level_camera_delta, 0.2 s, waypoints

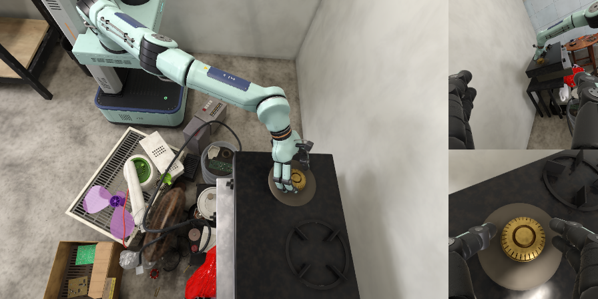R 281 723 228, 46 75 -48, -63 -11 -77, 84, tips 0 -53 176, 15 49 178, -15 59 178. L 78 470 1047, 34 7 -94, -88 38 -29, 152, tips 0 92 177, 15 -91 178, -15 -91 178. Camera 1481, 4 91 41, 100 -5 0

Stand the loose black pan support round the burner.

R498487502500501500501t500499500i500502500m500498500 L500500500
